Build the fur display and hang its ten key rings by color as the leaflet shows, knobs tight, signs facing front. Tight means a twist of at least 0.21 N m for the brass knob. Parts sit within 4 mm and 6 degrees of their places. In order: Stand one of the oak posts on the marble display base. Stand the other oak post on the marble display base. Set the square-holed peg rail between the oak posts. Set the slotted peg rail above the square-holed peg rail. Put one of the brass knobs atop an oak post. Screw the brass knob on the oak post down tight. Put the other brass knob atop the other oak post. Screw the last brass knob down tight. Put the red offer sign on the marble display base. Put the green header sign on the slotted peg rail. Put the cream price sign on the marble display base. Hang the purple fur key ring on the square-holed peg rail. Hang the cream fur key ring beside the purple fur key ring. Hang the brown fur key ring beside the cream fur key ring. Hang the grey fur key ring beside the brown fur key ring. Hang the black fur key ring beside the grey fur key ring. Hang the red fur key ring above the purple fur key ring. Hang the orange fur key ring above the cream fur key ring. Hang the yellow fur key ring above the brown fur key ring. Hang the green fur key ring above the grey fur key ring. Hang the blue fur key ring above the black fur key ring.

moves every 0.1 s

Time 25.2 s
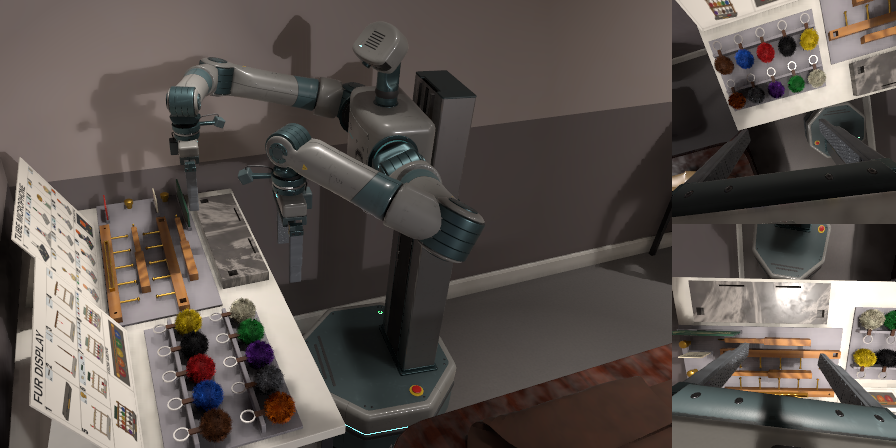C533 R412707598500600500524500403128e417653682 L482691507500600500475500597128e558646477

R501499501 L501499501
R501498501 L501498501
R501495501e500497498 L501495501e499495500
R501490501e500492499 L501490502e499490500
R501484502e500486499 L501484502e499484500
R501479502e500481499 L501478502e498479500
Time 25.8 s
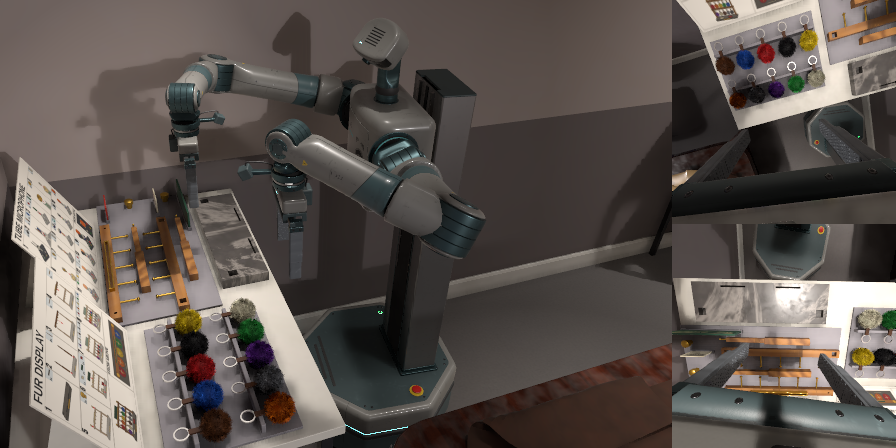C533 R412704597500600500524500403128e417650681 L482688507500600500475500597128e558644477

R501474502e500476498 L501473501e498475500
R501469501e500472498 L501468501e498471500
R501464501e501469498 L501464501e498467501
R501466501e501470498 L501466502e498468501
R501468501e501472498 L501468502e498470501
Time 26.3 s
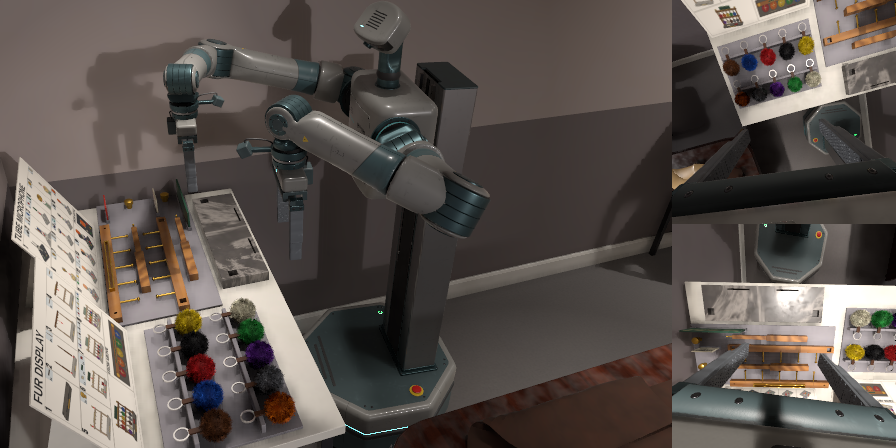C533 R412692597500600500524500403128e417639681 L482675507500600500475500597128e558633477

R501472501e500475498 L501472502e498473500
R500472501e500474498 L500472501e498472500
R500471501e500473498 L501471501e499471500
R501470502e500472499 L501470501e499470500
R501469502e500471499 L501469502e499470500
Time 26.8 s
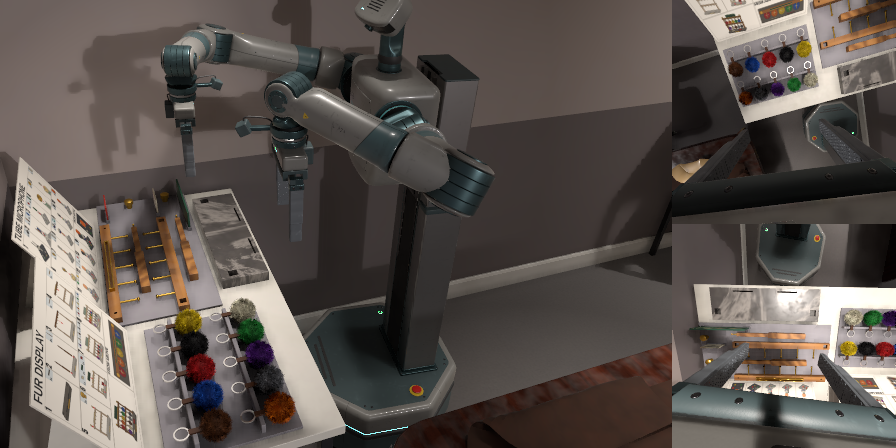C533 R412681597500600500524500403128e417628681 L482664507500600500475500597128e558622477

R501470502e500472499 L501470502e498470500
R501470501e500472498 L501469502e498470500
R501471501e500472498 L501470501e499470500
R501469501e500471498 L501469501e499470500
R501470502e500472498 L501471501e499470500
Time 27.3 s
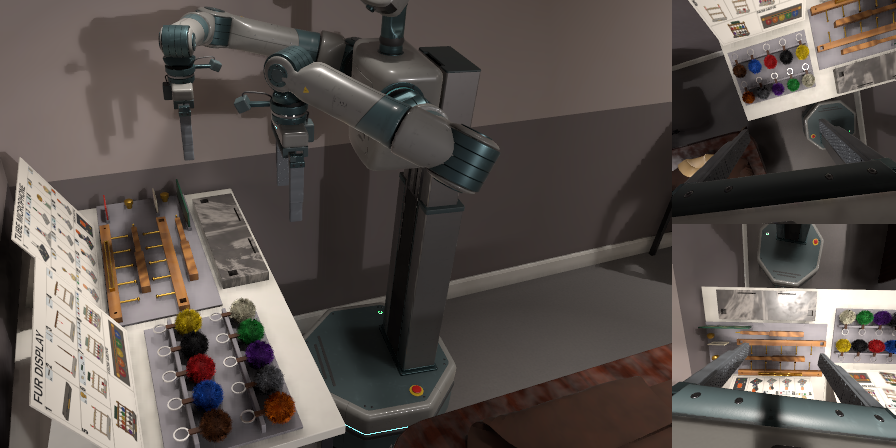C533 R412669597500600500524500403128e417617681 L482652507500600500475500597128e558610477

R501469502e500472498 L501470502e498470500
R501469502e500472498 L501469502e498470500
R501470501e500472498 L501470502e498470500
R501469501e500471498 L501468502e498469500
R501469501e500471498 L501469501e499469500
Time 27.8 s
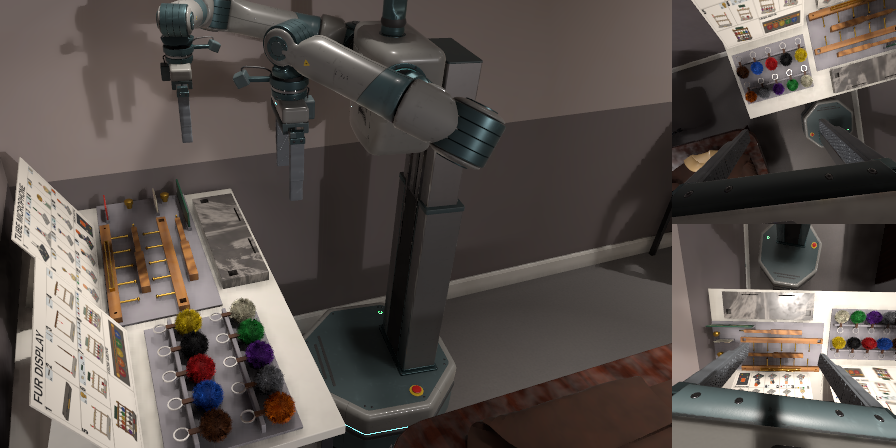C533 R412657597500600500524500403128e417605681 L482641507500600500475500597128e558598477

R501468502e500470498 L501468501e499469500
R501470502e500471498 L501469501e499469500
R501469502e500470498 L501468502e498469500
R501469501e500470498 L501468502e498468500
R501468501e500470498 L501468502e498468500
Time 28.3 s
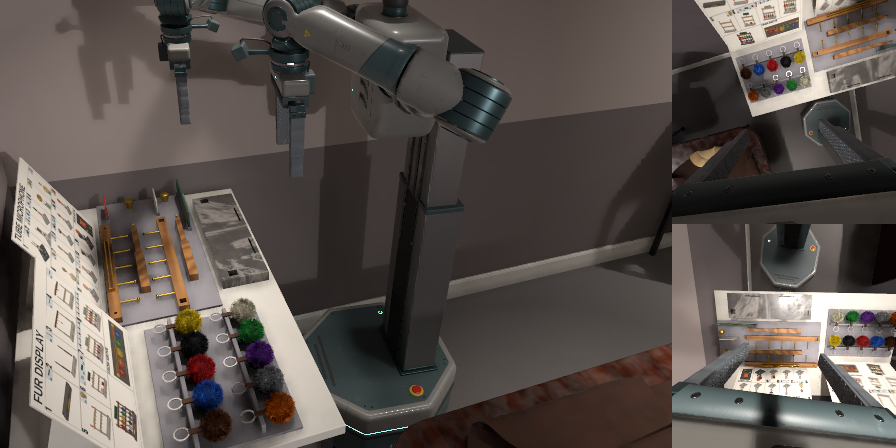C533 R412647597500600500524500403128e417593681 L482630507500600500475500597128e558586477

R501468501e500470498 L501468502e499468500
R501470502e500472498 L501470502e499469500
R501474502e499474499 L501474502e499472500
R501480502e499479499 L501479501e499476499
R501485502e499485498 L501485501e499483500
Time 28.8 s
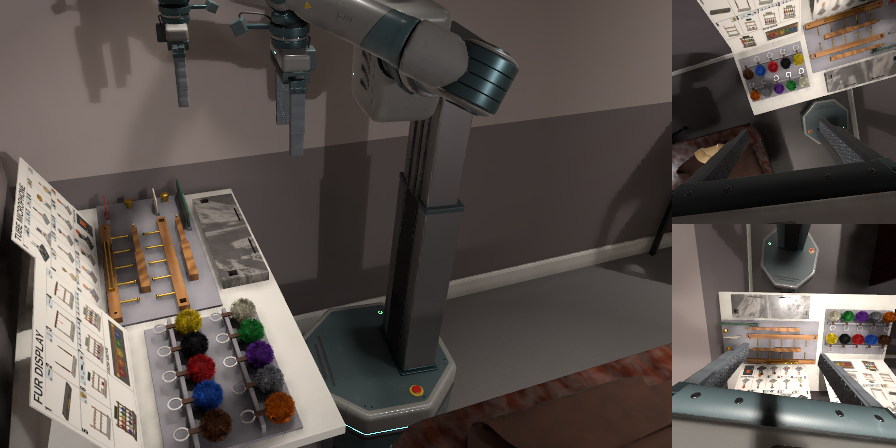C533 R412635598500600500524500403128e417582682 L482619507500600500475500597128e558575477

L501490501
hold
R501497501
hold
hold
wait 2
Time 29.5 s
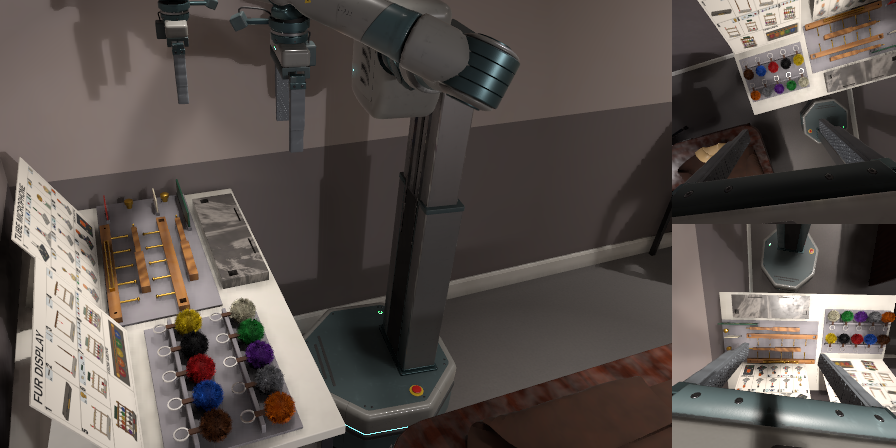C533 R412634597500600500524500403128e417579682 L482617507500600500475500597128e558573477

R502499501 L501499502
R502501501
R503504500499500499500
R504507499498500499500
R505510497498500498500e497516498
R506512496497500498500e497518497
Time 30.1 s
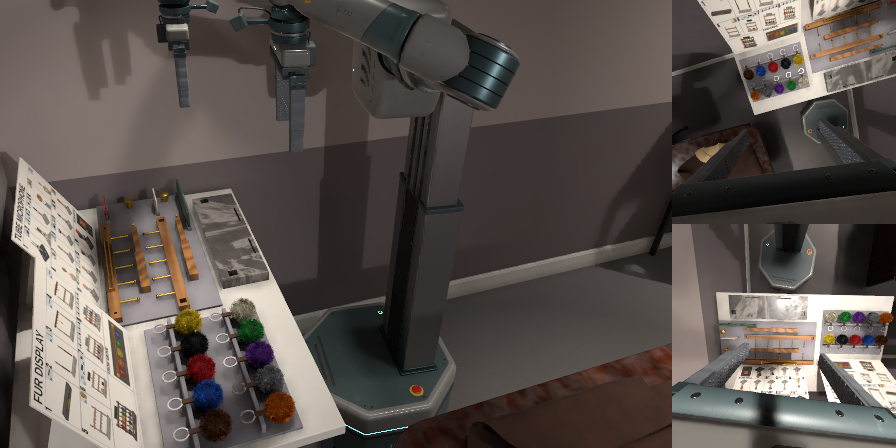C533 R413636596502600499524498403128e417581682 L482617507500600500475500597128e558573477

R507515495497500498500e497521496
R508518494497500497500e497525497
R509520493496500497500e497527497
R511522491496500496500e497532497
R512525491495500496500e498534497
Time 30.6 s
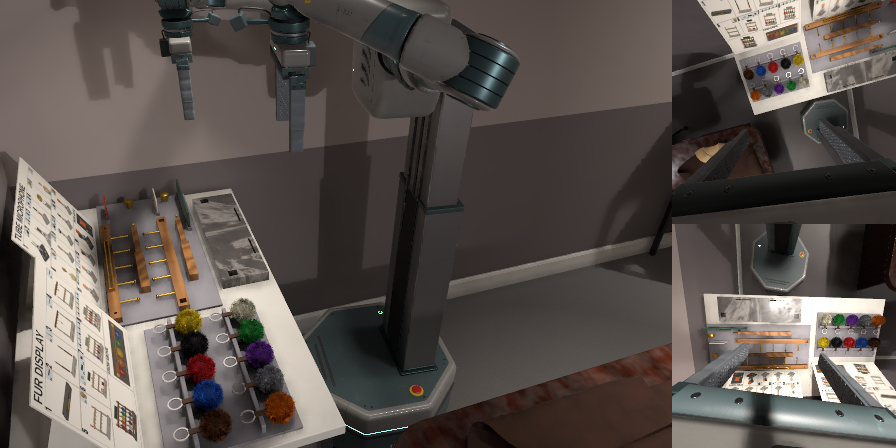C533 R416643594505600495524494403128e416591681 L482617507500600500475500597128e558573477

R514527490495501495500e498539497
R515529490494501495500e499540499
R516529488493501495500e501543499
R518531488493502494500e502546499
R519531488492502494500e504550498
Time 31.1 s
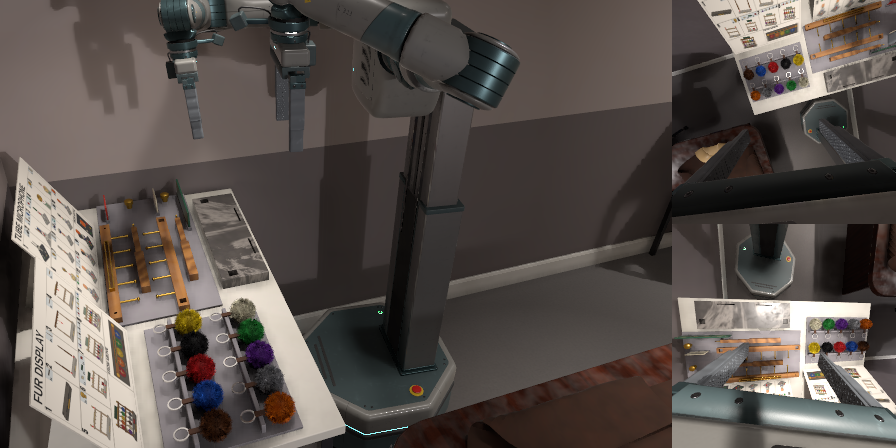C533 R421655589512598487522484404128e415606681 L482617507500600500475500597128e558572477

R521532488492503493500e506553499
R522532487491503493500e508554501
R523532487491504492500e510554502
R523533487491505492500e513556502
R524533488491506491500e516559503
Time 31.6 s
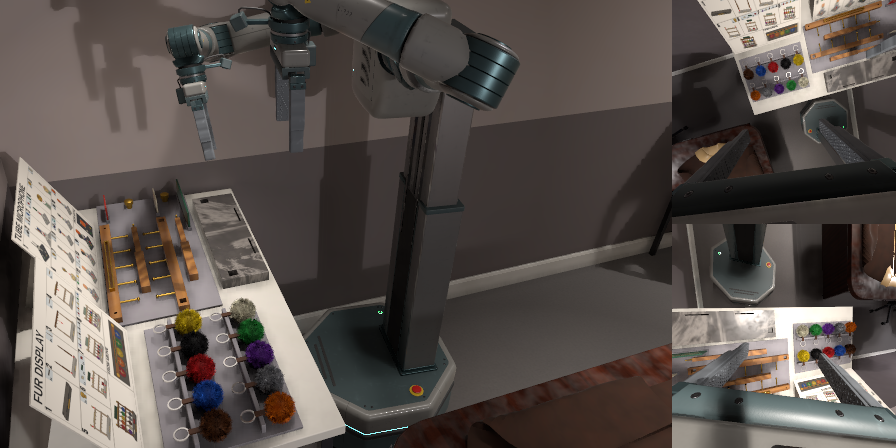C533 R430669583522594474515471406128e418627682 L482617507500600500475500597128e558573477

R525532488490507491500e519559504
R525531489490508491500e523561505
R525531490490509491500e526561506
R525530491490510490500e530561507
R524530492491510490500e533560507
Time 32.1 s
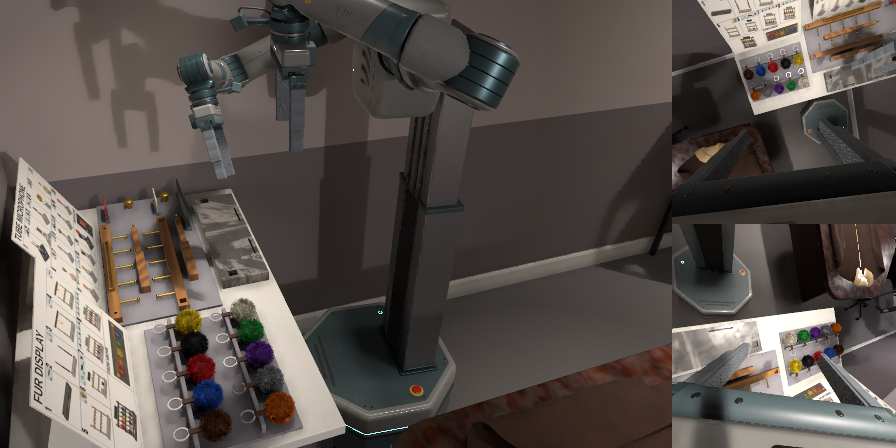C533 R440682578530586459499458409128e427651685 L482617507500600500475500597128e558573477

R523529494491511490500e537559508
R522529495491512490500e541558509
R522529497491513490500e544557511
R521529499492515490500e547555512
R520529501493515490500e550552513
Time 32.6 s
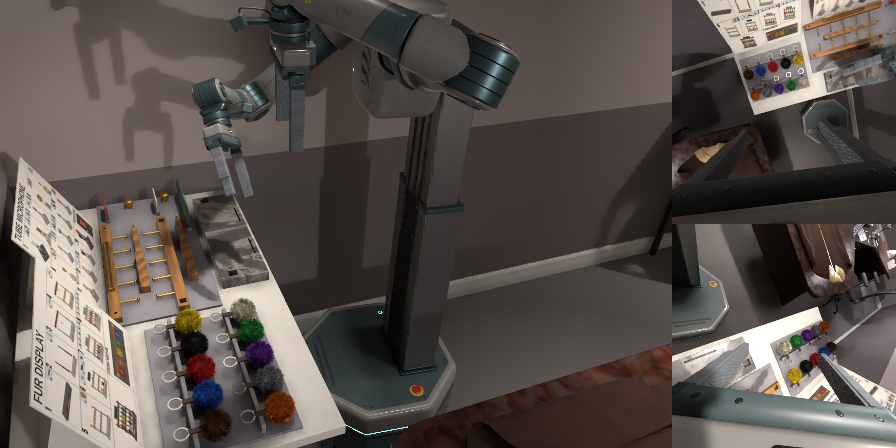C533 R447692576533577446480450416128e443674689 L482617507500600500475500597128e558573477

R518529504493516489500e553549513
R517529506494516489500e556546514
R516530509495517489500e558543515
R515530511496518490500e560539515
R514530514497518490500e562536515
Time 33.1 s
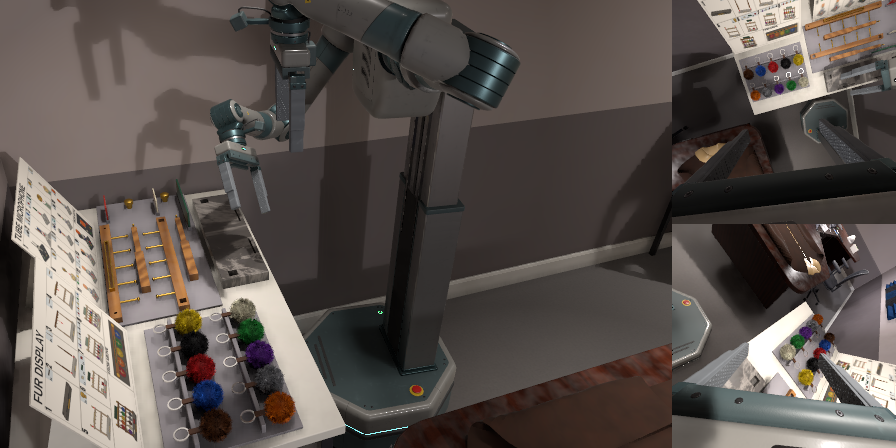C533 R454706579530567432452449429128e465692695 L482617507500600500475500597128e558573477

R514531517497519490500e564532516
R513531520498519491500e565529516
R514532523499519491500e565525517
R513532526500518491500e565521516
R514533528501518491500e564516516
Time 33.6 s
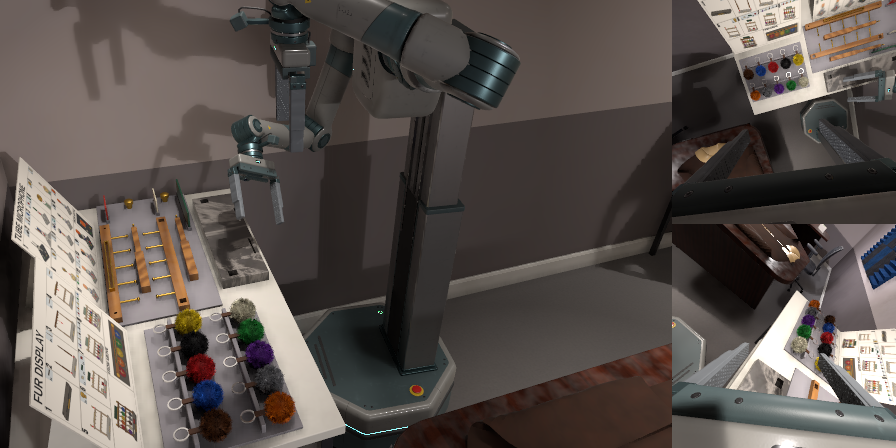C533 R459718587520562424430455445128e490704702 L482617507500600500475500597128e558573477

R514533531502518492500e564513516
R515533533503518492500e563509516
R516533535504517492500e562506516
R517532536504517493500e560503515
R517531537505516493500e558500515
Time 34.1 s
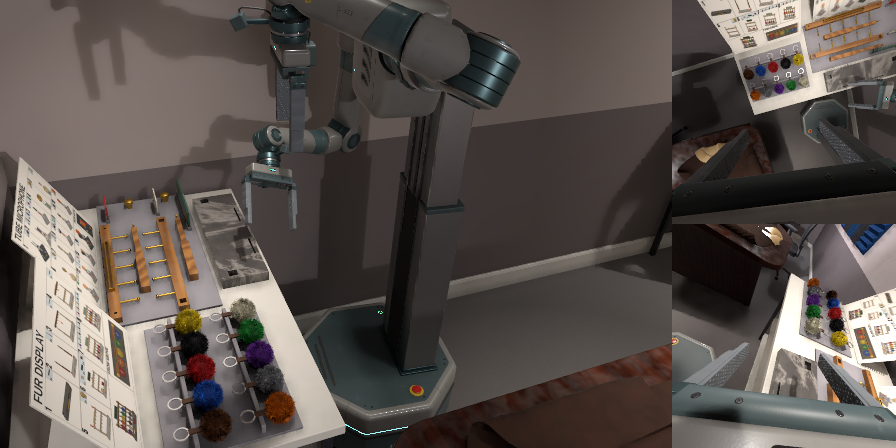C533 R465731600509564423414466462128e515708710 L482617507500600500475500597128e558572477

R518530538505516494500e557498514
R518528539506515494500e554495514
R519527539506514495500e552493513
R520525539506513495500e549491512
R519523539506512495500e546490512
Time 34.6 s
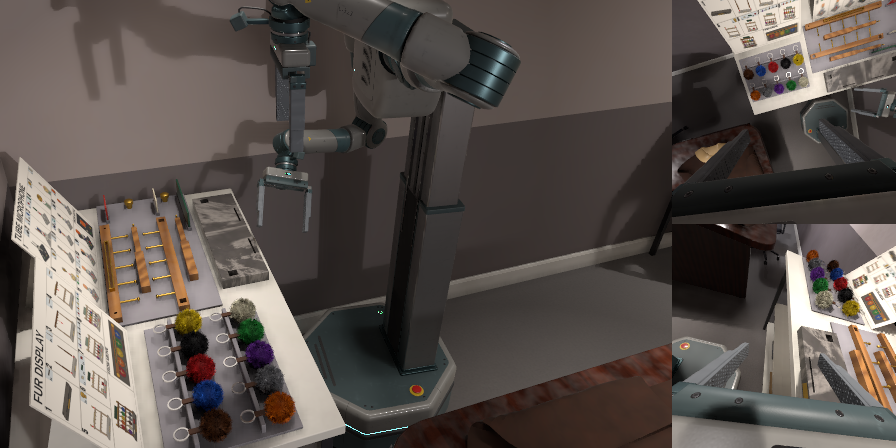C533 R472742614499569428406475478128e536706716 L482617507500600500475500597128e558572477

R520522538506512495500e543489511
R519520536506511496500e540489510
R519518535506510497500e537489509
R518516533506509497500e533488508
R517514531506508497500e530488507
